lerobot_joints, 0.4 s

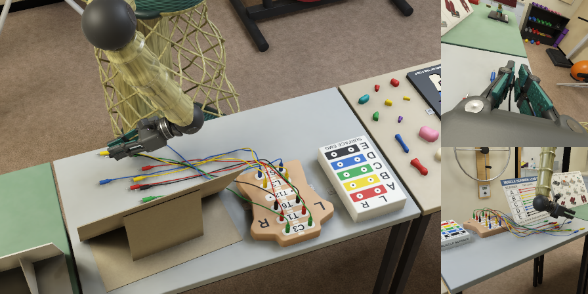R joints 117 56 -3 125 87 87 -161, 226 -594 82, -72 -57 -39, -62 79 -1, 11. Torso joints 766. Camera 1133 -1498 1464, -35 57 -74, 86 50 -2
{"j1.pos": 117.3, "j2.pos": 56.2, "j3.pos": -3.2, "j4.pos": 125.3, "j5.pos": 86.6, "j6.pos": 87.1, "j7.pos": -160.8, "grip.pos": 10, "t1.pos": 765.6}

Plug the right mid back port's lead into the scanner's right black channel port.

{"j1.pos": 132.4, "j2.pos": 59.4, "j3.pos": -1.8, "j4.pos": 126.9, "j5.pos": 94.9, "j6.pos": 85.4, "j7.pos": -163.0, "grip.pos": 0, "t1.pos": 765.9}
